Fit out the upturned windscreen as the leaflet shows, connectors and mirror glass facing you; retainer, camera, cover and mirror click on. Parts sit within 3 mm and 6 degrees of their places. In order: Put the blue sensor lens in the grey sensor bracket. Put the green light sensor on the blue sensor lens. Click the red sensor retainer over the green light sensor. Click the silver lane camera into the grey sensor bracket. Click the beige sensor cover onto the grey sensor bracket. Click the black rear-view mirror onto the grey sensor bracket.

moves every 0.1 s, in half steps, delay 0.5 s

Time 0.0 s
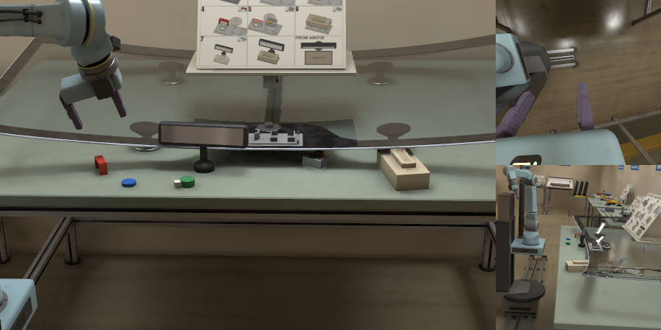C522 R438618603523592533597475504072e353585621

hold
B500497500
B500490500
B500479500
B500468500
B500459500
B500452500
B500446500
B501440500
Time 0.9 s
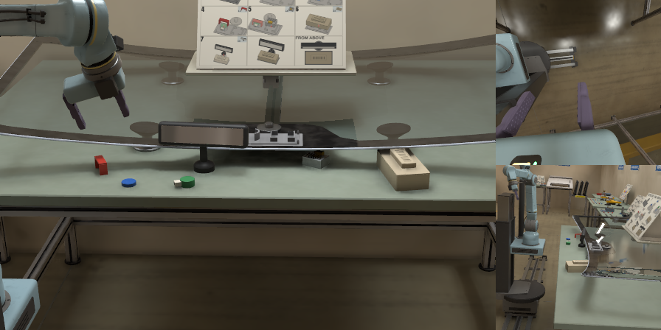C522 R439618603523592533597474504072e355585621

B501436500
B500435500
B500435500
B500437500
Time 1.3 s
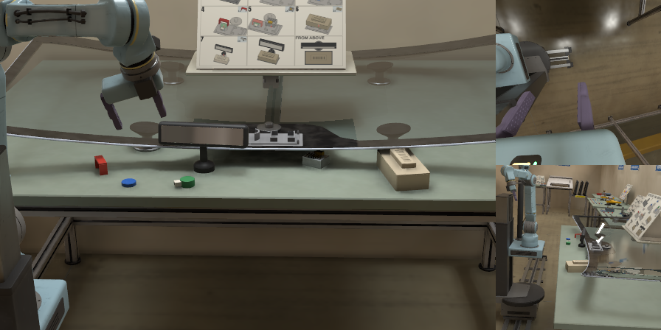C522 R459618602523592533597475504072e371585620

B500440500
B500446500
B500452500
B500461500
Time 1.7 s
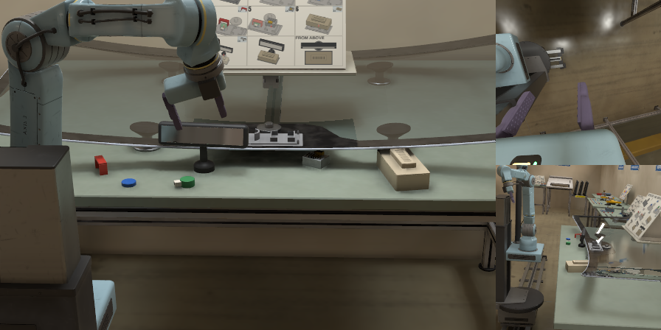C522 R483618600523592533597475504072e399585618

B500470500
B500480500
B500490500
hold
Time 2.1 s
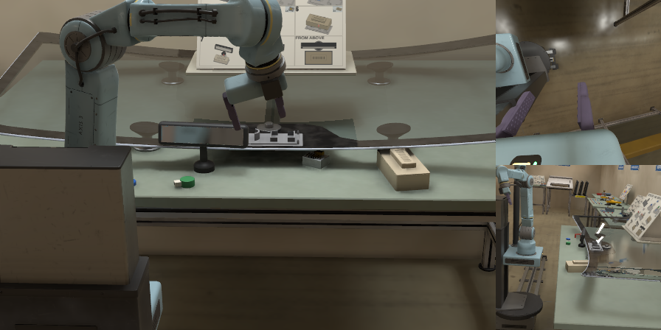C522 R510618599523592533597475504072e425585616

hold
hold
hold
R499500502500500500475
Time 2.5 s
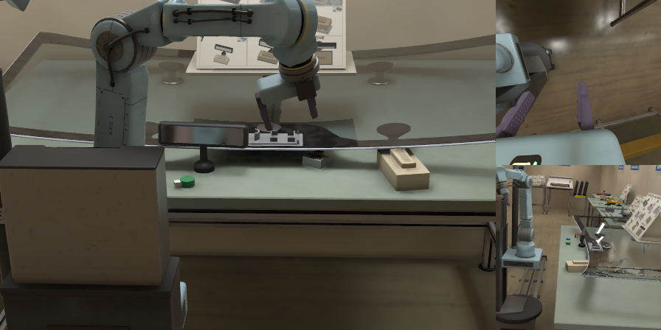C522 R525618598522592533597475504072e439585615

R492504509500496500500
R481508519499490502500
R466516535496480502500
R452524553493472503500
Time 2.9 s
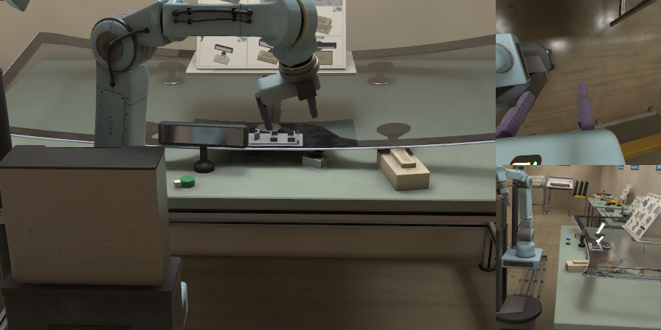C522 R524618598523592533597475504072e440585615

R439528566493466503500
R435528568493464503500
R435530568493464503500
R434532570493462503500
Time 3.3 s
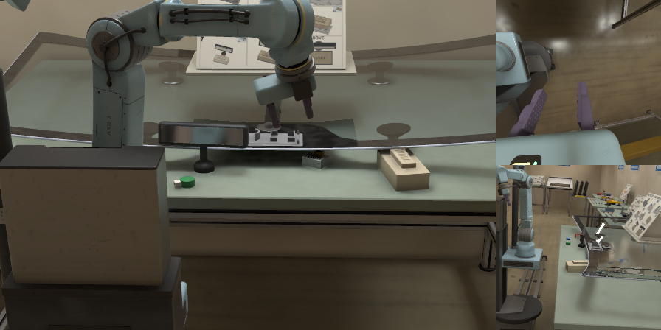C522 R521619600520592533596475510047e438585616

R434530570495462504500
R434530570497462505500
R434534570498464506500
R434534570498464506500e460508500
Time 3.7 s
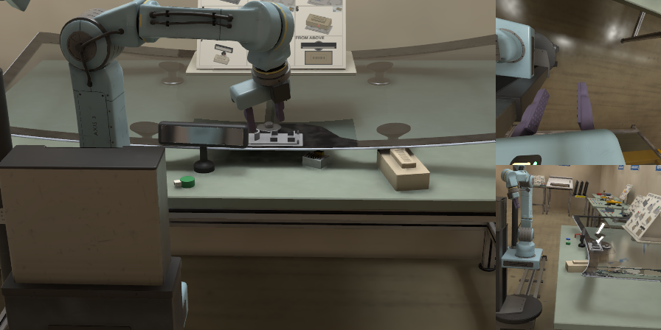C522 R508625614510594533591478535047e425585618

R433534571500462507500
R434534570502462508500
R435536568501464510500
R436536566502464511500
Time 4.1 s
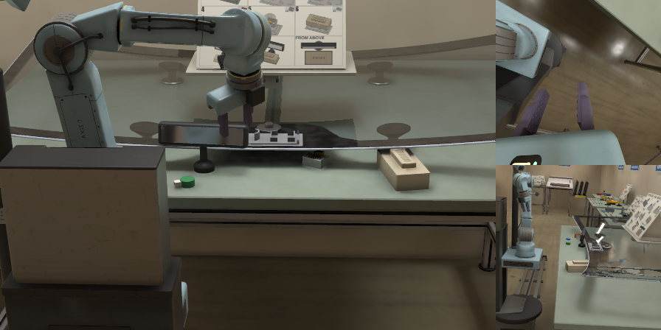C522 R493632629499595531577481560047e412586617

R436536566501464513500
R436536566501464513500
R436536566500464512500
R436538566499462509500
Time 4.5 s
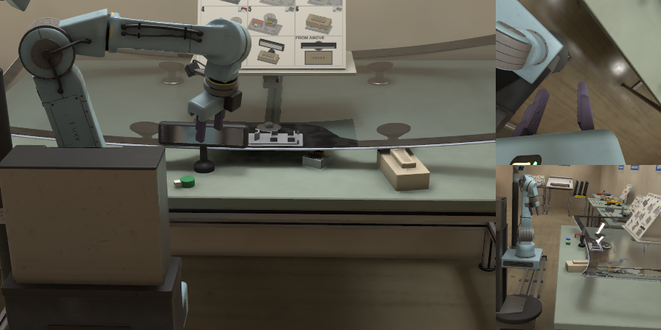C522 R477640645485595529558485580047e405588616

R438540567497464505500e516496508
R438542567497464501500
R438542567498462496500
R440542564497464493500
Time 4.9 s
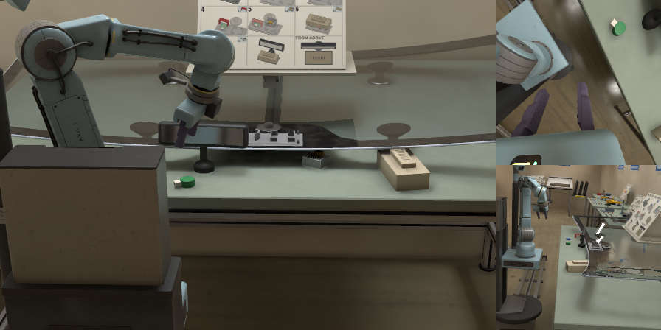C522 R464647657472593524539488591047e404588614

R445542564498466489500
R446542565498466485500
R447542564499466483500
R450542563502468482500
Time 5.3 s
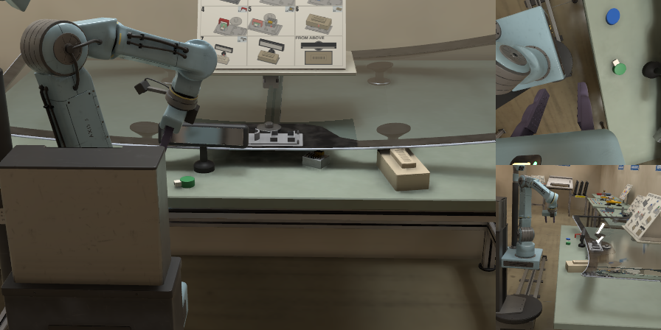C522 R448657673463592510508492599047e408588615

R453540563504468479500
R453540563505470477500
R453538563507470478500
R456536562507472481500
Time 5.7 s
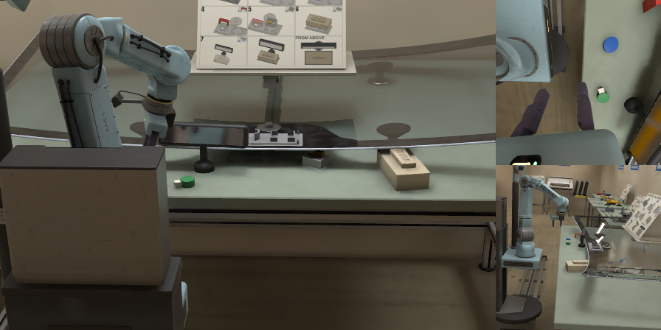C522 R435667686471596499481495598047e415586618

R461530554508476484500
R469524544508482488500
R478516531505488492500
R488510519503492495500
